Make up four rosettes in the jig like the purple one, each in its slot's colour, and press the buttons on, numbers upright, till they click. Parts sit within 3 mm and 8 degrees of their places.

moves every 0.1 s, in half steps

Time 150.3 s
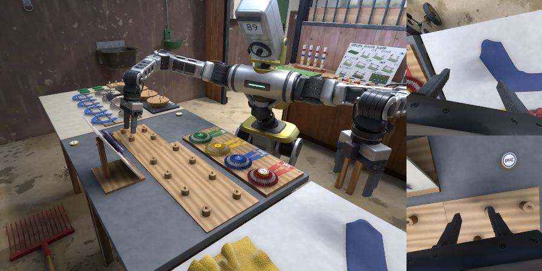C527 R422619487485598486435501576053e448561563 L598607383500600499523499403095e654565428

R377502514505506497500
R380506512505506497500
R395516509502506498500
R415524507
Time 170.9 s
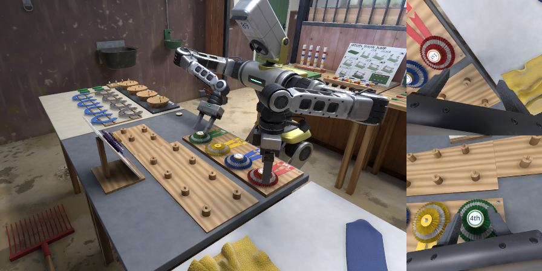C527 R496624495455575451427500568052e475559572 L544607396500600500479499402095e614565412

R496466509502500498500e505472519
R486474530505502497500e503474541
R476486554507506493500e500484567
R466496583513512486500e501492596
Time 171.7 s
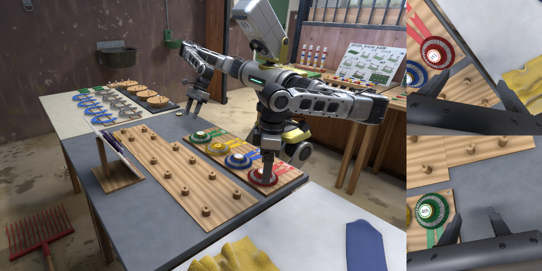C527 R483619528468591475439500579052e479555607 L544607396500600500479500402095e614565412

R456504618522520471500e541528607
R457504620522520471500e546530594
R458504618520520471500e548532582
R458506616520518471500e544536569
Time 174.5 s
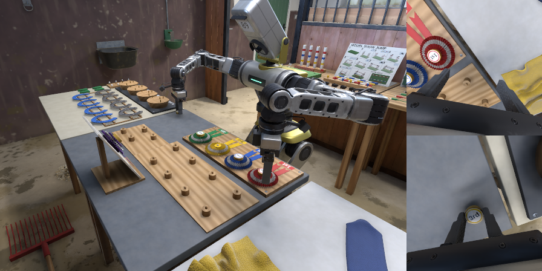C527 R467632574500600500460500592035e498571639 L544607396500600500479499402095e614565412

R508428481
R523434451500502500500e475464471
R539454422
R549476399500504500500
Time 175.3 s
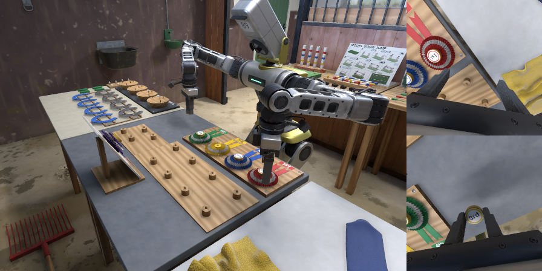C527 R485619536499600500464499593035e480554610 L544607396500600499479499402095e614565412

R557500380498504498500
R557500380498504500500
R557500378498504500500
R557500378498506500500
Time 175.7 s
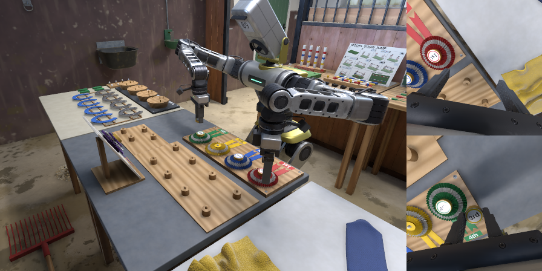C527 R497619510500600501467500594035e476550581 L544607396500600499479499402095e614565412

R555500380e522490370
R555500380498504500500
R554500382498504500500
R551504391498504500500
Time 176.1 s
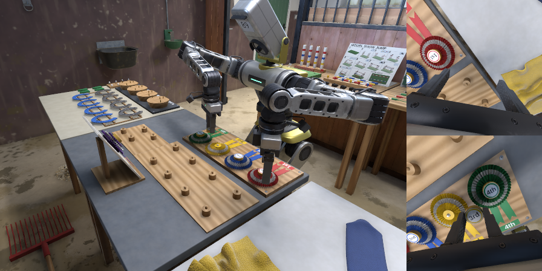C527 R509619485501600500470500595035e483549554 L544607396500600499479499402095e614565412

R544506406
R529508434498502502500
R514510460
R503506482
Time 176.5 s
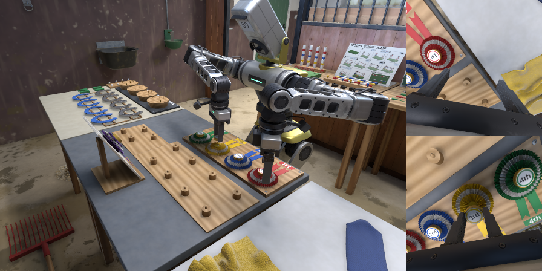C527 R515621472500600500471500596035e490552539 L544607396500600500479499402095e614565412

hold
hold
R498500500
R498502500
R498514500
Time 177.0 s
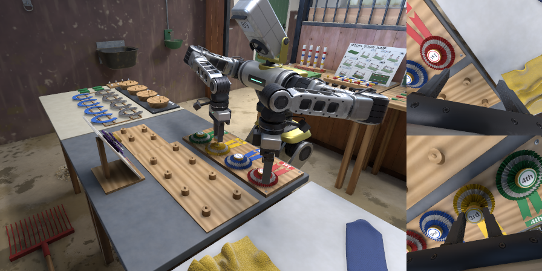C527 R515621472500600499471501596035e491553539 L544607396500600500479499402095e614565412

R498526500
R500530500500502500500
R500528500
R500526500
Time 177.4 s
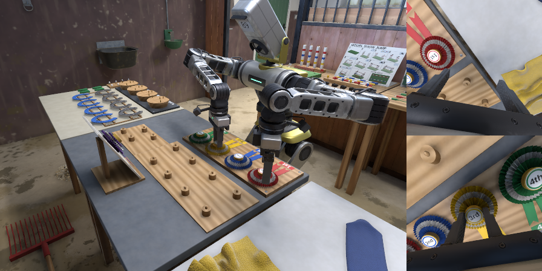C527 R515628472500600499472501596035e490555538 L544607396500600500479499402095e614565412

R500524500
R500528500
R500534500
R500534500
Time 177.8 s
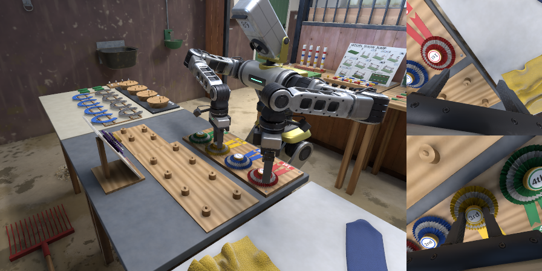C527 R515628472499600499472501596035e490556538 L544607397499600499479499402095e614565412

hold
hold
R500526502
R500518502
R500510500
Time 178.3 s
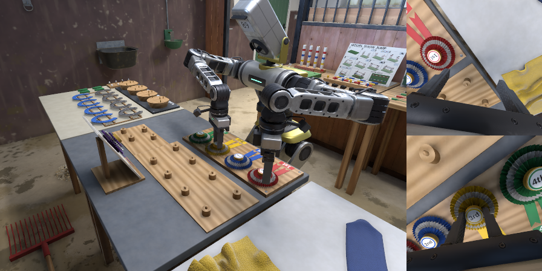C527 R515628472499600499472501596035e490556538 L544607396500600499479499402095e614565412

R500504500502500498513
R500502500
R500500500500500500500
hold
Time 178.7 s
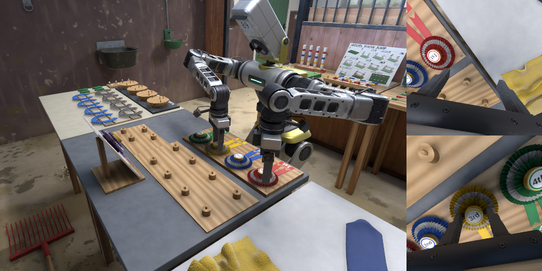C527 R515628472500600500472500596048e490556538 L544607396500600500479500402095e614565412

R498496500
R498484500
R500472502
R497466506
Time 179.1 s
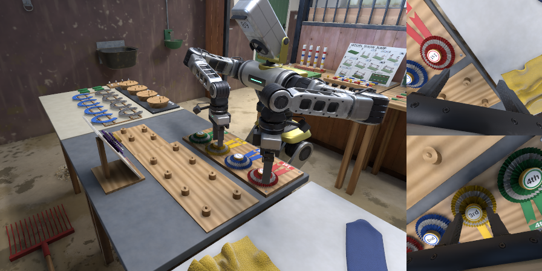C527 R515624472500600500472500596048e490555538 L544607396500600500479499402095e614565412

R492464513
R479470537
R462478562
R445486585
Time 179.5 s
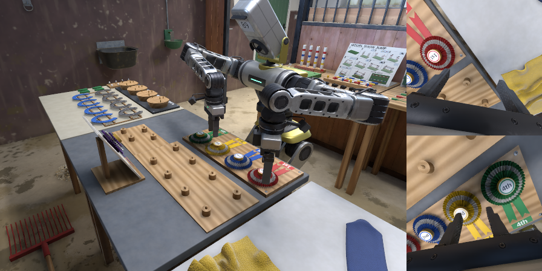C527 R509618482500600499472501596048e486550547 L544607396500600500479500402095e614565412

R436490602
R433490610
R432490612
R431490609e484498621
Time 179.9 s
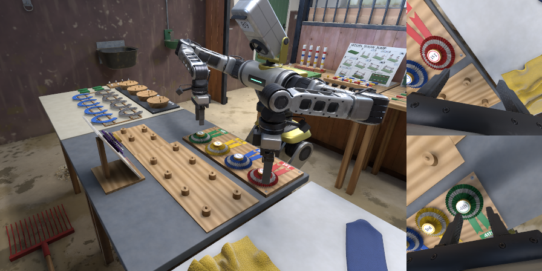C527 R494616505500600499472501596048e478549572 L544607396500600500479500402095e614565412

R431490609e494502621
R431490609e502510620
R431492611e511516618
R432492612
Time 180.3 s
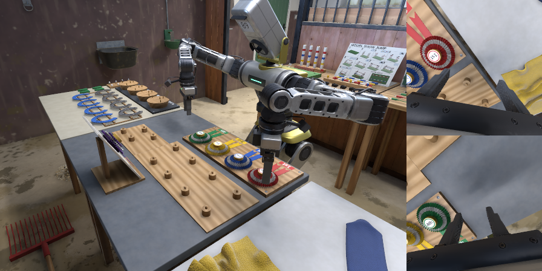C527 R480614529500600499472501596048e478551599 L544607396500600500479500402095e614565412

R433490610
R431490609
R431490609
R431490609
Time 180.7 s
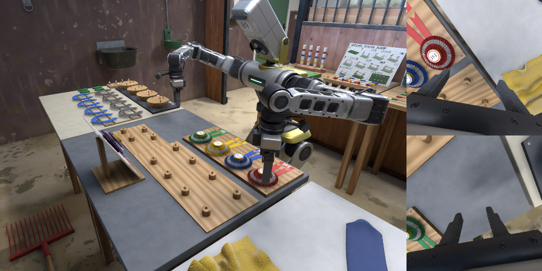C527 R467612550500600499471501596048e485558621 L544607396500600500479500402095e614565412

R431492607e539524564
R437492598
R446492584
R462494560
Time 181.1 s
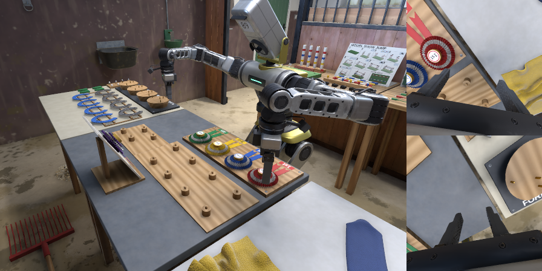C527 R453610573500600499472501596048e492563632 L544607396500600500479500402095e614565412

R477496536
R489498516
hold
hold
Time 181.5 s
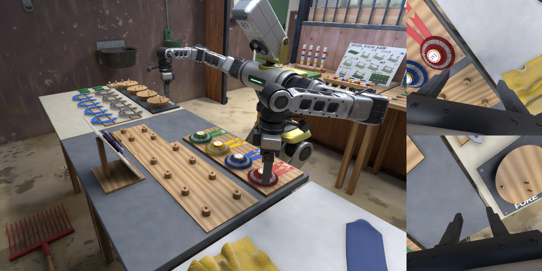C527 R451610576500600499471501596048e494564634 L544607396500600500479500402095e614565412

hold
hold
hold
hold
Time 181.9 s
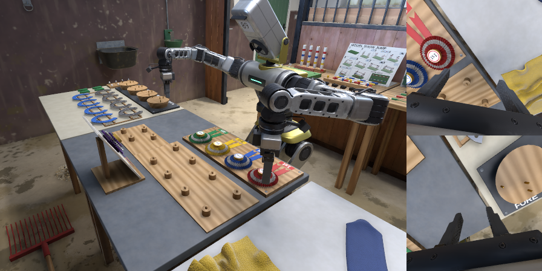C527 R451610576500600500472500596048e494564634 L544607396500600500479499402095e614565412

hold
hold
hold
hold
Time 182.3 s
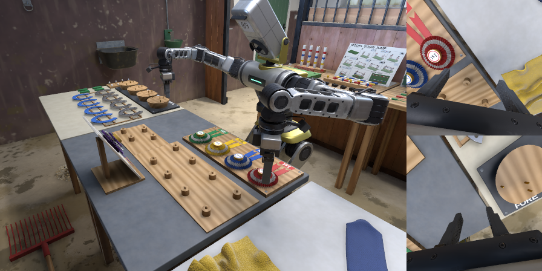C527 R451610576500600500472500596048e494564634 L544607396500600500479499402095e614565412

done
